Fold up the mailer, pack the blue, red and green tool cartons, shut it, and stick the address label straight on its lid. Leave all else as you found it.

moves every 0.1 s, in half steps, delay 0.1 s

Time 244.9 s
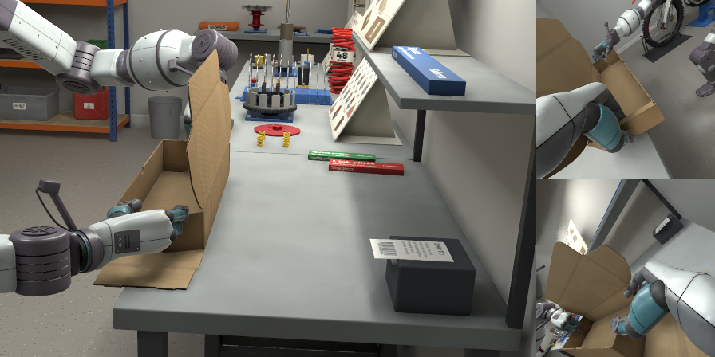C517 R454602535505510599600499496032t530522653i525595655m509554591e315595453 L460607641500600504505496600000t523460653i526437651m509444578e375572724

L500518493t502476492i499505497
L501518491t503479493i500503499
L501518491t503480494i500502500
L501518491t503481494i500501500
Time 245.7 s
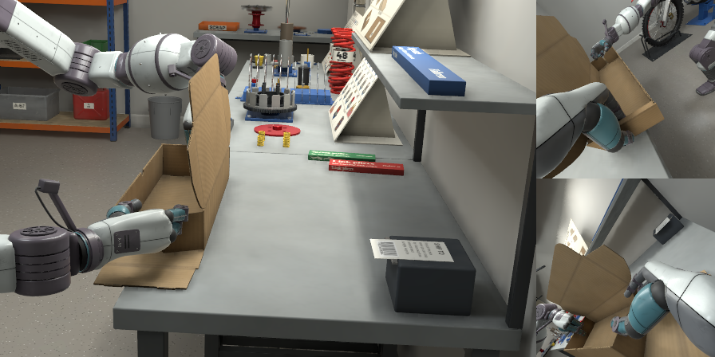C517 R454602535504510599600498496032t530523653i525595655m509554591e316595453 L460610641500600504505496600000t523460653i525435652m509444576e374573724

L500534493t500484496i500502500
L500536493
hold
hold
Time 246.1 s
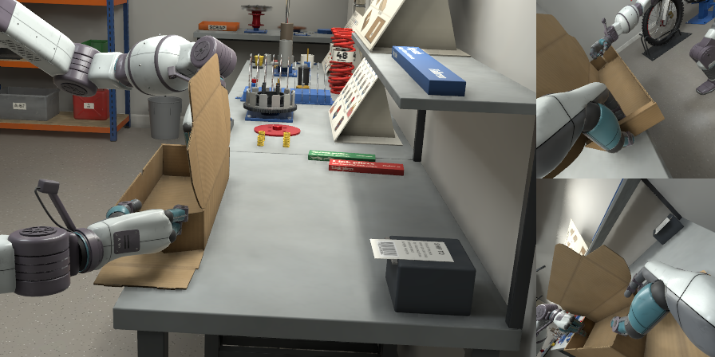C517 R454602535505510599600498496032t530523653i525596655m509554591e316595453 L460611640501600505505495600002t522462654i526437652m509444574e374574723

L506504499500500500500
hold
hold
Lt500485496
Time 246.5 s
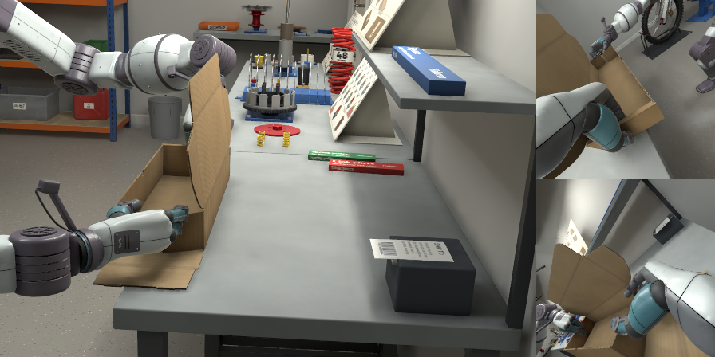C517 R454602535504510599600498496032t530523653i525595655m509554591e315595453 L460611641502600506505494600001t523461654i525436652m509444576e374573724

hold
L503502499500500500500
hold
Li501503498
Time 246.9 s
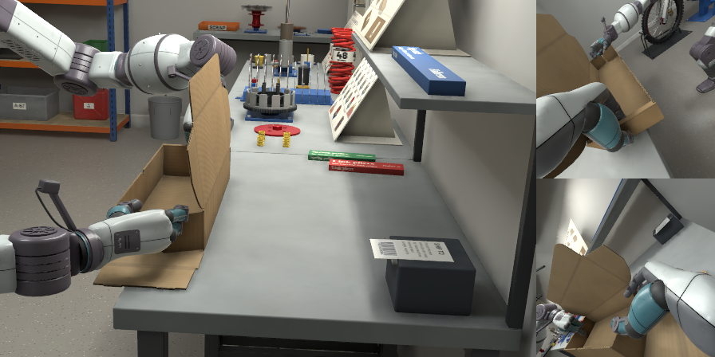C517 R454602535505510599600498496032t530523653i525595655m509554591e315595453 L460610641502600506505494600001t523460654i525435653m509443576e374573724

Li501504498
L503502499500500500500
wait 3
R500514504 Lt499489497
R500506507 L502500497498500503500t500495499i500502500m500500501
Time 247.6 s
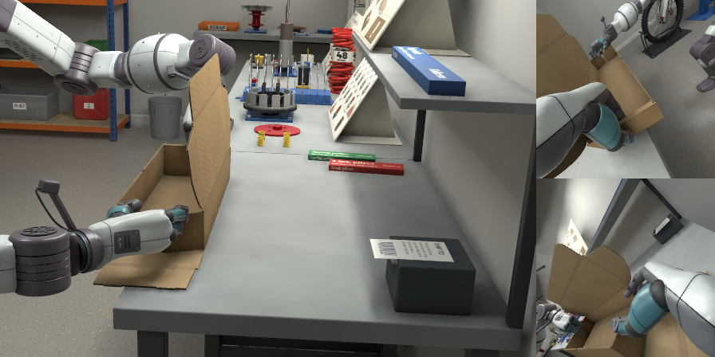C517 R454602535505510599600498496032t530523653i525595655m509554591e315595453 L461610641503600506505494600000t523460654i526434652m509443577e374573724

R500486507t491493500i497505500m500500501 L500488496496500507500t500501500i500499500
R500464500499498502500t493496500i498503500 L498472492t500499500
R498452480490494501500t496494500i499504500m500500501 L497446493t500499500
R495450456481486500500t499498500i500501500m500500501 L497428498i500501500
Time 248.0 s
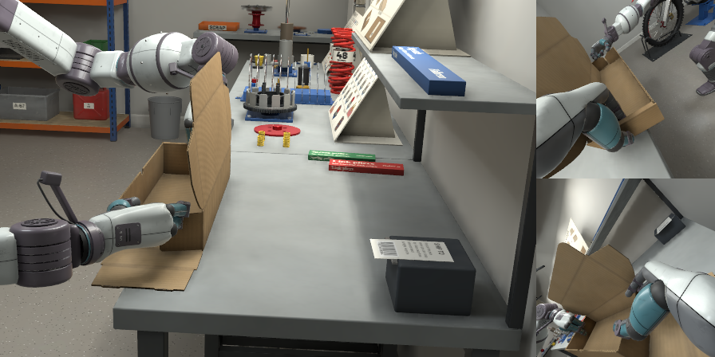C517 R454599536504511599600500496038t522518653i522599655m509554592e316592450 L461608640500600504505496600003t522462654i525433652m509443578e375573724

R491460433469478500500e528408426 L498420496499500502500t500501499i500499500
R488470421463472495500t500501500i500499500e531408432 L499426487
R489484429470472481500e519456470 L495446452493500500500t500504499i499494500m500500502
R488496448479472465500t500502500 L492470416489498498500t500501500i499494502m500501504
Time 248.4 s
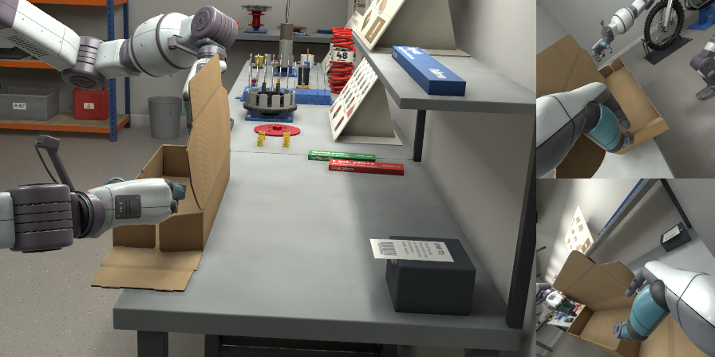C517 R452591523491530595600499510040t522516653i522599655m509554593e321575437 L460592639500600504505496600003t522462653i525432653m509443578e379568724

R485506464486474458500t500503500i500498500 L491494395493498496500t499502500i498490502m500501507
R488504471489474455500t500508500i500492500m500500498 L497506389497500493500i498492501m500502510
R487508473489472455500t500502500i500497500m500501500 L498514387498500492500t499504500i498491500m500501505
R488508474489472455500t500505500i500495500m500500499 L500516388499500490500t500501500i500497500m500500503
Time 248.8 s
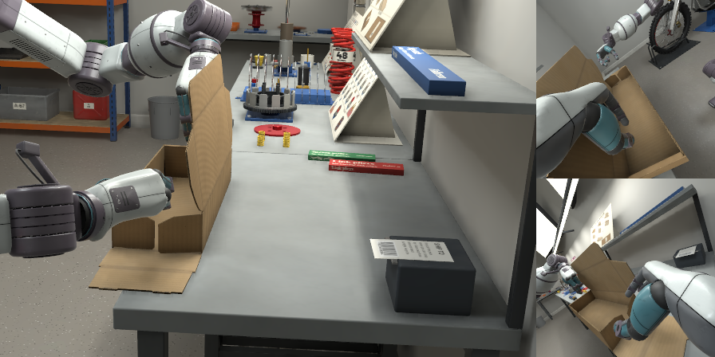C517 R449591514485545588592474529034t522520653i522596655m509554592e322580440 L459589619503600499504501600010t522464653i524422654m509445585e385573716

R487508475490472456500t500499500i500501500m500500501e520522520 L499516393499500490500t500503500i499496501m500500503
R486508474490472456500i499500500 L498522399499500490500
R485508476489472455500t500499500i500501500 L502538416498500492500t500505500i499494500m499500503
R485506476489474455500t500501500i500499500 L504556434t500508500i499492499m499500503
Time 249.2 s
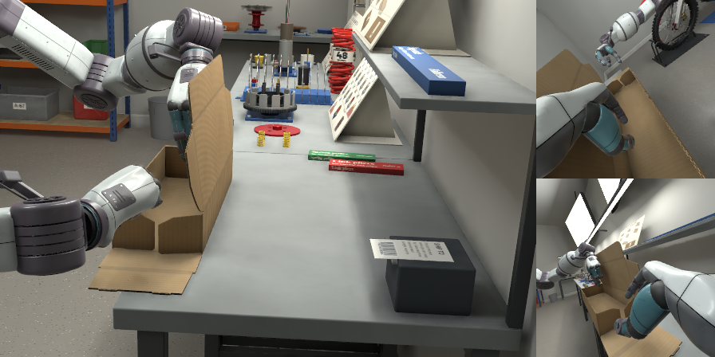C517 R446594508485557581572450548032t522522653i522594655m509554592e326585444 L459592597509600499504500600016t521467653i523416655m509446590e393578702

R486506474489474455500t500503500i501496500 L507572452t500510500i499490499
R485508476489472455500t500501500i500499500 L509580468t500511500i499489500m500500501
R486508474489472455500t500502500i500497500e521500504 L506570480t500511500i499489500
R485508476489472455500t500508499i501492499m500500497e519496500 L502554489t500509500i500493500
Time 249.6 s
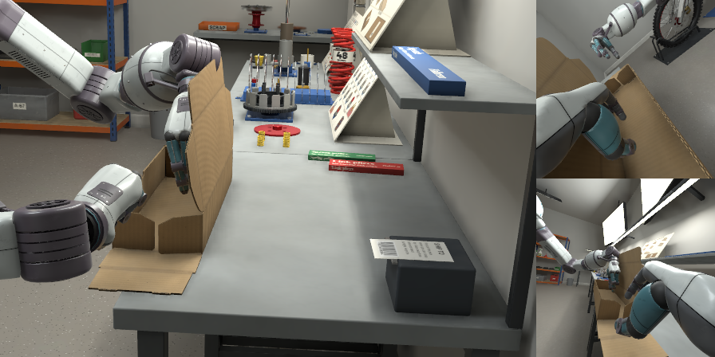C517 R443595502492567574542435563029t522523653i522592655m509554593e330587447 L460605585510599499504501600032t521478653i522405654m508446593e393585694

R483508475487472456500t500502500i500499500m500500501 L500538496499500497500
R485508476488476459500t500504500i500496500m499500500 L500530500
R491506485493484474500t499497501i499503501m500500502 L500518500
hold
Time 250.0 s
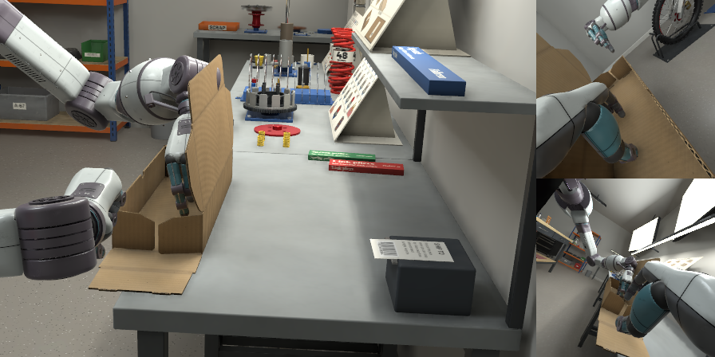C517 R440597497502574567508433573023t522528653i522588655m508554592e332587447 L461614584511599499504501600044t521486653i522398654m508446593e390588693

hold
Rt500499500
hold
hold
